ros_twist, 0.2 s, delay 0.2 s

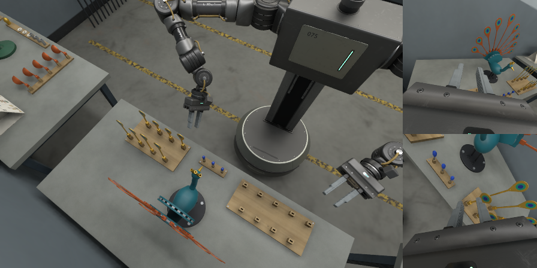R 505 -347 162, 70 15 -69, 68 -44 59, 30. L 596 192 346, 86 -46 -20, -47 -88 0, 30. Base. Camera 877 -59 1031, -36 -24 -90, -49 87 -4

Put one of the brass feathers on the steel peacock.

right_twist: {linear: {x: -0.010, y: -0.078, z: -0.055}, angular: {x: 0.99, y: -0.27, z: -0.80}}
right_gripper: {position: 0.030}
left_twist: {linear: {x: 0.000, y: 0.000, z: 0.000}, angular: {x: 0.00, y: 0.00, z: 0.00}}
left_gripper: {position: 0.030}
cmd_vel: {linear: {x: 0.000, y: 0.000}, angular: {z: 0.00}}
